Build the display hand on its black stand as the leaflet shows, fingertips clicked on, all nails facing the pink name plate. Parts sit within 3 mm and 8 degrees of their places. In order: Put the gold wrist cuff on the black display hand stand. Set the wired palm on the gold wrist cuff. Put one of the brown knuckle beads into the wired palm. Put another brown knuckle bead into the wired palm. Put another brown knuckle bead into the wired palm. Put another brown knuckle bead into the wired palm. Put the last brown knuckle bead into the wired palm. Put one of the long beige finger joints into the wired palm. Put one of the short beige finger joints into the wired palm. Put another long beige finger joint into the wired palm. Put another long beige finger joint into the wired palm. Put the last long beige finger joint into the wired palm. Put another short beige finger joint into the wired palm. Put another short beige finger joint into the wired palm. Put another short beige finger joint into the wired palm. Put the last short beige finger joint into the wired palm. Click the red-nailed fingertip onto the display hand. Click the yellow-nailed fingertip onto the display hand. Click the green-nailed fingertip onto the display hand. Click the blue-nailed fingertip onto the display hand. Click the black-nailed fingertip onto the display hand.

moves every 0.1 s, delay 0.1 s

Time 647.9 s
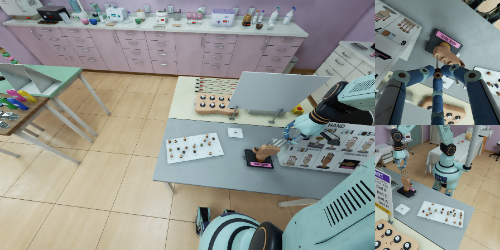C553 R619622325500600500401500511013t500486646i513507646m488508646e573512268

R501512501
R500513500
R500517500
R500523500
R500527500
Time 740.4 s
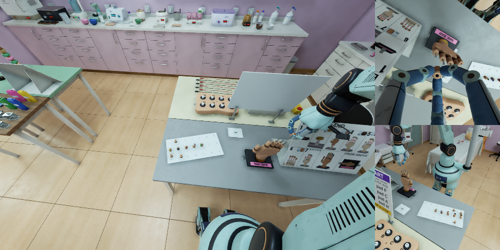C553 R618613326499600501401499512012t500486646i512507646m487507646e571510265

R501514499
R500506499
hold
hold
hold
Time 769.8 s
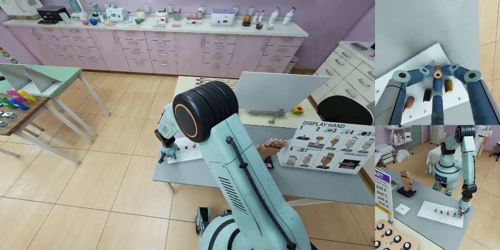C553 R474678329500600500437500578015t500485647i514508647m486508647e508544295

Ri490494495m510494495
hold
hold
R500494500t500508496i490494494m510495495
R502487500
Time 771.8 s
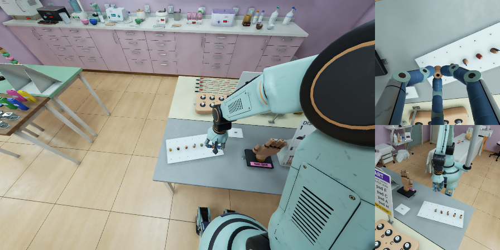C553 R536642328500600500428500569012t500486646i513507646m488507646e548512274

R550476500500497499500
R550476500500497499500
R550477500499496499500
R550477500499497499500
R549477500500497499500
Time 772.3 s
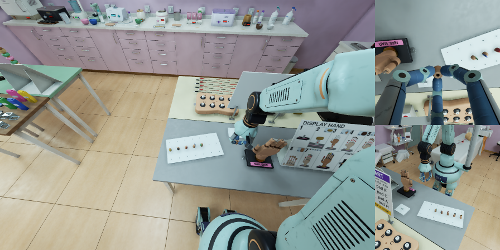C553 R563629327499600500423499564012t500486646i513507646m488507646e556508264

R550476500500497499500
R551477499500497499500
R552481499i490493494m511496494
R549485500499498499500
R543489500
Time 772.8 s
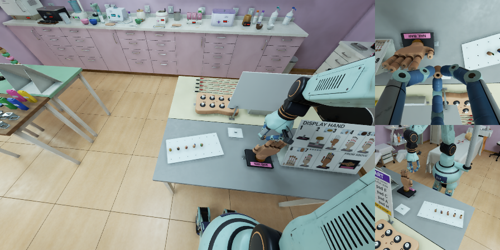C553 R590617327499600501420499560012t500486646i513507646m488507646e561507260

R535493500500499499500
R524497500
R514499500i488494494m509495495
R507499500
R502500500
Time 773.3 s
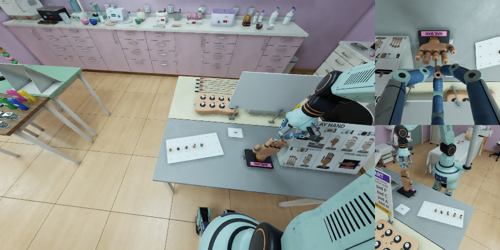C553 R607613327500600500419500559012t500486646i513507646m489507645e566508263

hold
hold
R500504500498500500500
R501508501497500501500
R501510501498500501500
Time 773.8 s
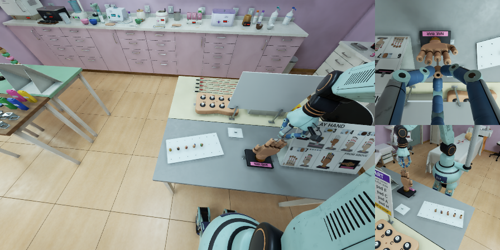C553 R607614326500600499419501559012t500486646i513507646m488507645e567509264

R500510501499500501500
R500512500
R500513500
R500511500
R500508500t500506497i491496496m507496497
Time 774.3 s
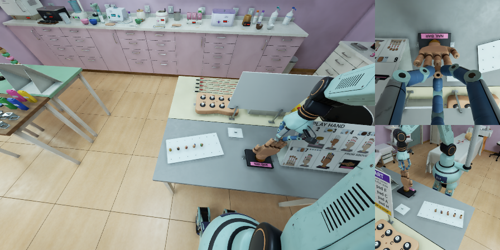C553 R608620327499600497419501559012t500486646i513507646m488507645e569511268

R500504500t500502499i497499499m502499499
R500502500t500499500i501500500m499501500
Rt500497500i503501500m498502500
Rt500496500i504502500m497502500
hold
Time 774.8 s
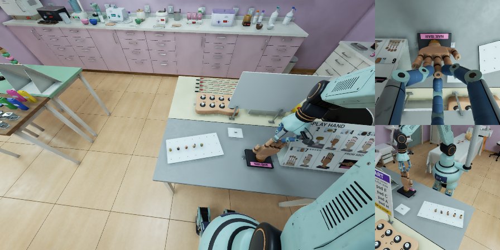C553 R608623327499600497419501559016t500485646i515508646m487508646e570511269

Rt500497500m498501500
Rt500497500i501501500m497501500
Ri501501500
Rt500498501m498501501
hold
Rm499500501
hold
R500499500
R500495500
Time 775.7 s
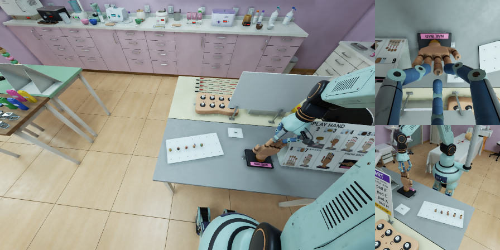C553 R608623327499600497419501559026t500479647i518510646m482511647e570511269

R499490500
R492486501500499500500
R483485503
R470490505500498500500
R459498506500497500500
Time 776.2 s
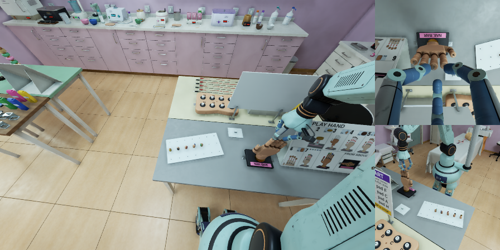C553 R605618327499600497419501558026t500479647i518510646m482511647e567509266

R452506507500496500500
R450512508500495500500
R452517508501494501500
R453521507501494501500
R454525507500494501500
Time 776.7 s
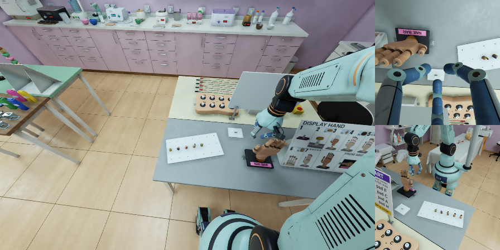C553 R579621331500600497414501551026t500479647i518510646m482510647e560508265

R455526507500494501500
R455527507501493501500
R455527507501493501500
R456528507501493501500
R456528507501493500500
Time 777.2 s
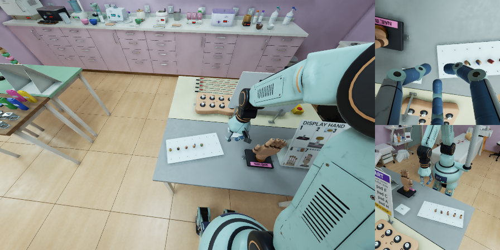C553 R557633334500600498409501542026t500479647i518510646m482510647e554512274

R456527507501493500500
R455528506501493501500
R456527507501494501500
R455527507501494501500
R455527507501494501500
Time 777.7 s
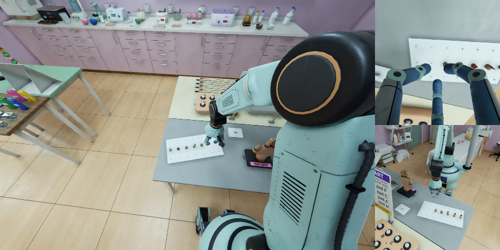C553 R530650338501600499404501528026t500479647i518510646m482510647e543520286

R456528507501495501500
R457527507500495501500
R459525507500495500500
R466521505501497500500
R472518504501498501500
